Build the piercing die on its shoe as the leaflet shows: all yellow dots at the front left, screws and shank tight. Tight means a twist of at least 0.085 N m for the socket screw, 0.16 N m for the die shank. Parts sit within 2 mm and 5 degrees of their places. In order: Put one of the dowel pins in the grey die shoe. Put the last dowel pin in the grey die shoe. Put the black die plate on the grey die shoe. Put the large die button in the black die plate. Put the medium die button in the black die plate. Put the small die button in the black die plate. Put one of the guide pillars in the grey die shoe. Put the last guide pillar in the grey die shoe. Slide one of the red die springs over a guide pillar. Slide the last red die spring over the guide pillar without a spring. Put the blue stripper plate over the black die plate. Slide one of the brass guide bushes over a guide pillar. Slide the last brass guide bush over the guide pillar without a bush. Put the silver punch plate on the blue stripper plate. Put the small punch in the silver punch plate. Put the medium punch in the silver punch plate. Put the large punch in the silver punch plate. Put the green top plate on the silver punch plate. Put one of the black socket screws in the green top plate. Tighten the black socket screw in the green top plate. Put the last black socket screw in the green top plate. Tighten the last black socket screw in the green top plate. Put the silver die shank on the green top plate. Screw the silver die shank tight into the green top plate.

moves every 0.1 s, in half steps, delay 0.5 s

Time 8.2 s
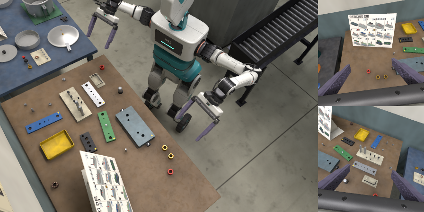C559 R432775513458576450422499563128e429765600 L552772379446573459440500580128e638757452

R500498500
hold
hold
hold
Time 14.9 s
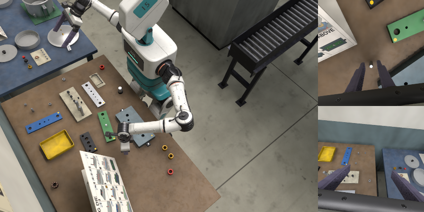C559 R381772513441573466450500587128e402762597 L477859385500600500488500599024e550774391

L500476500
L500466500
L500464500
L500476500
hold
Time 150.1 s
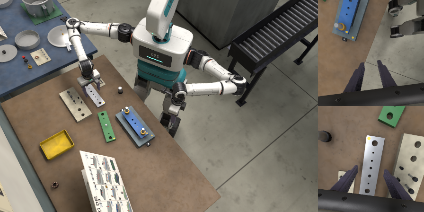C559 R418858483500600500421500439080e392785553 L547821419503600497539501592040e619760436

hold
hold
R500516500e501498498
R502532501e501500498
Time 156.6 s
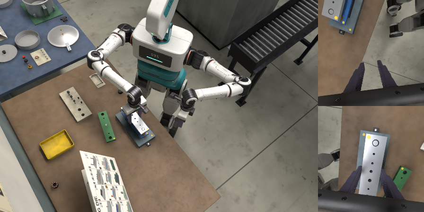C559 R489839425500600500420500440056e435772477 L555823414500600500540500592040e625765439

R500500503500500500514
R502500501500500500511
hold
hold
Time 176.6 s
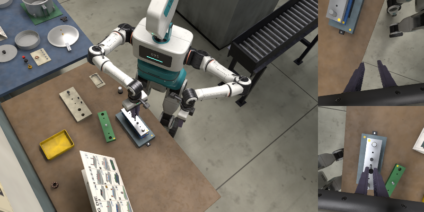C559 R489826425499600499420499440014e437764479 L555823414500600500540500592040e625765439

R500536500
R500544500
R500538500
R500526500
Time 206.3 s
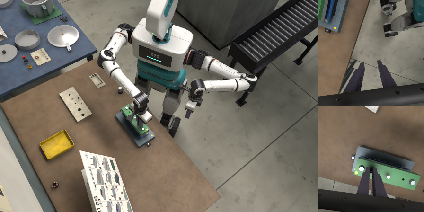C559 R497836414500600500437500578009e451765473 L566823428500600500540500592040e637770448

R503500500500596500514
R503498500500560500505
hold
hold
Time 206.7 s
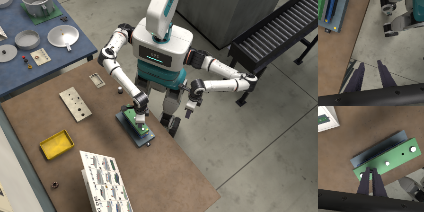C559 R497836414499600500521501598009e452762474 L566823428500600500540500592040e637770448

R501498498498500499500
hold
hold
hold
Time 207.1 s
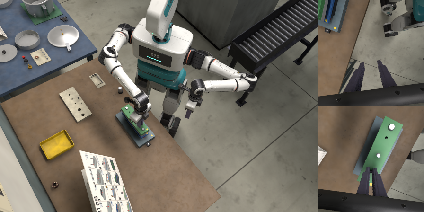C559 R497836414499600500562501578014e453760474 L566823428500600500540500592040e637770448

hold
R498500499
R497500500501492498500
R497500500503456500500
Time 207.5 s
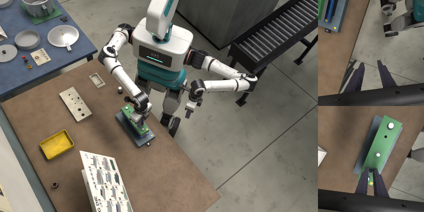C559 R497836414500600499562501578014e453760475 L566823428500600500540500592040e637770448

R500500500502416501500
R500502500499398502500
R500500500500396500500
R500500500500394500500
R500500500500394500500
R500500500500396500500
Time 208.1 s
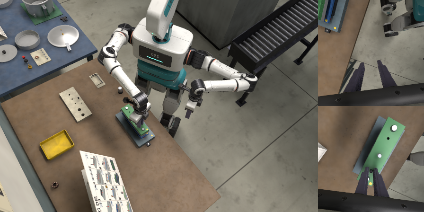C559 R497835414500600500543500590014e452761474 L566823428500600500540500592040e637770448

R500500500500396500500
R500500500500394500500
R500500500500394500500
R498500499500394500500
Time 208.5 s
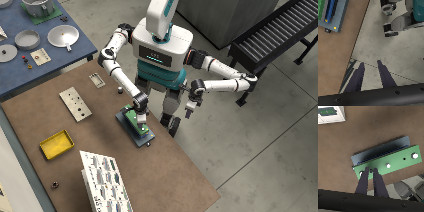C559 R497836414500600500466500594014e451764473 L566823428500600500540500592040e637770448

R500502500500394500500
R500500500500396500500e497504500
R500500500500396500500
R500500500500394500500
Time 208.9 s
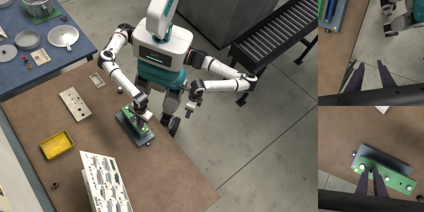C559 R497836414500600500414500551014e450766473 L566823428500600500540500592040e637770448

R500500500500394500500
R500500500500394500500
R500500500500396500500
R500500500500396500500
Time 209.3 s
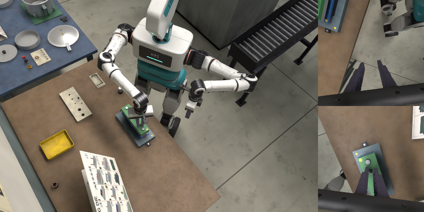C559 R497836414500600500406500465014e450768473 L566823428500600500540500592040e637770448

R500500500500394500500
R500500500500394500500
R500500500500394500500
R500502500502394501500
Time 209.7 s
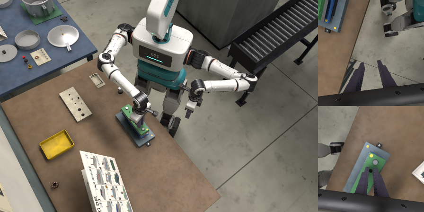C559 R497836414500600500460500408014e449771472 L566823428500600500540500592040e637770448

R500500500500396500500
R503500500500396500500
R500500500499394502500
R500500500499394502500
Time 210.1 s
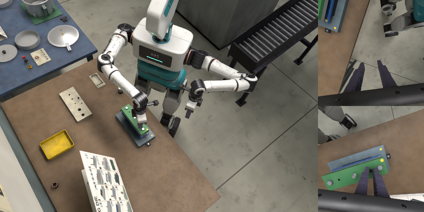C559 R497835414500600500528500404014e449772472 L566823428500600500540500592040e637770448

R500500500500394500500
R500500500502394501500
R500500500500402500486
R502502501500440500500
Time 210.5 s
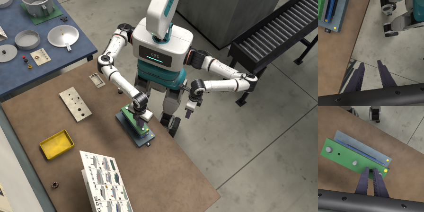C559 R497836414500600500588500452014e449773472 L566823428500600500540500592040e637770448

R499502502500478500500
hold
hold
hold
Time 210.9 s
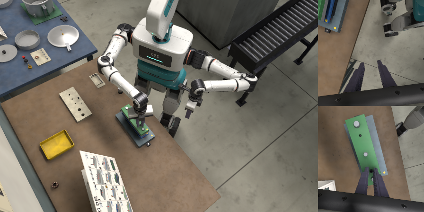C559 R497836414500600500592500539014e449775472 L566823428500600500540500592040e637770448

hold
R500502500500546500500
R500502500500590500500
R500502500500604500500
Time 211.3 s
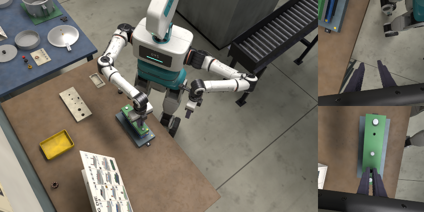C559 R497836414500600500584500555009e449775472 L566823428500600500540500592040e637770448

R500502500500604500500
R500502500500604500500e502488501
R500500500500604500500
R500500500500606500500
R500500500500606500500
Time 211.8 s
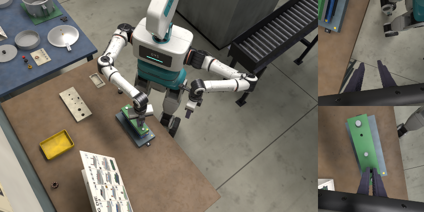C559 R497836414500600500600500505009e449774472 L566823428500600500540500592040e637770448

R500500500500604500500
R500500500500604500500
R500500500500606500500
R500500500500606500500
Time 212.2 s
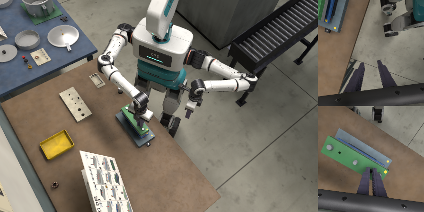C559 R497836414500600500574500433009e449772472 L566823428500600500540500592040e637770448

R500500500500606500500
R500500500498606499500
R500500500498604499500
R500500500500604500500
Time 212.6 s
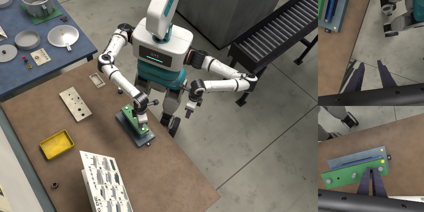C559 R497836414500600500504500400009e449771472 L566823428500600500540500592040e637770448

R500500500500606500500
R500500500500606500500
R500500500500604500500e502486504
R500500500500604500500
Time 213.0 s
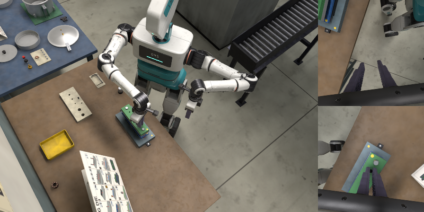C559 R497836414500600500432500427009e449770472 L566823428500600500540500592040e637770448

R500500500500606500500
R500500500500606500500
R500500500500604500500
R500500500500604500500
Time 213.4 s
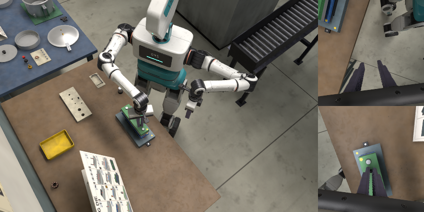C559 R497836414500600500400500497009e450768473 L566823428500600500540500592040e637770448

R500500500500606500500
R500500500500606500500
R500500500500606500500
R500500500500604500500e507482505
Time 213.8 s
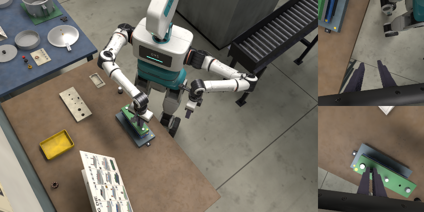C559 R497836414500600500422500562009e450766473 L566823428500600500540500592040e637770448

R500500500500604500500
R500500500500598500514
R500498500500562500505
hold
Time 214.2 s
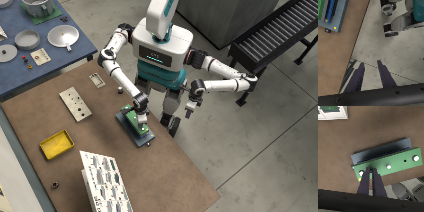C559 R497836414500600500499500600009e451763474 L566823428500600500540500592040e637770448

hold
R500498500500500500500
hold
hold
